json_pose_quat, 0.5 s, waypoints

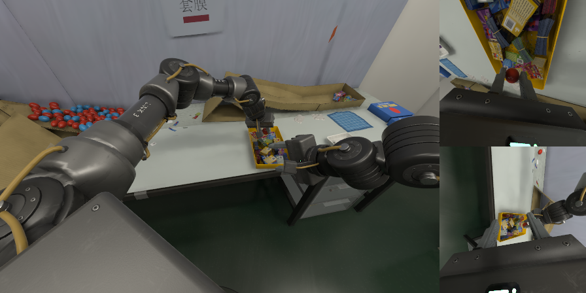R 496 103 219, 33 69 -64, 27 58 77, 60. L 765 233 77, 50 -17 -85, -20 93 -31, 29. Camera 118 45 594, 60 41 -69, 56 -83 0
{"right": {"position": [0.496, 0.103, 0.219], "rotation": [0.092, 0.198, 0.884, 0.413], "gripper": 0.060}, "left": {"position": [0.765, 0.233, 0.077], "rotation": [0.246, -0.136, 0.951, -0.126], "gripper": 0.029}}

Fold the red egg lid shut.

{"right": {"position": [0.496, 0.102, 0.219], "rotation": [0.091, 0.197, 0.885, 0.411]}, "left": {"position": [0.775, 0.227, 0.037], "rotation": [0.275, -0.124, 0.946, -0.116], "gripper": 0.024}}
